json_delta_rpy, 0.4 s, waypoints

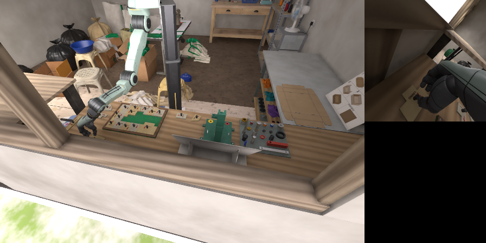R 490 567 75, 0 0 -100, 97 -23 0, 25, tips 20 35 148, 31 78 150, 8 78 150, -13 49 80. Base. Camera -7 1377 886, -10 -71 -70, -99 16 -2

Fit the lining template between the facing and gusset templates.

{"arm": {"position": {"x": -0.8, "y": 0.9, "z": -12.2}, "rotation": {"roll": 0.1, "pitch": -0.1, "yaw": 0.2}, "grip": 0.20, "thumb": {"thumb_x": 0.1, "thumb_y": -0.2, "thumb_z": 0.0}, "index": {"index_x": 0.0, "index_y": -0.8, "index_z": -0.1}, "middle": {"middle_x": 0.0, "middle_y": -1.0, "middle_z": 0.0}, "ring": {"ring_x": 0.0, "ring_y": 0.0, "ring_z": 0.1}}}
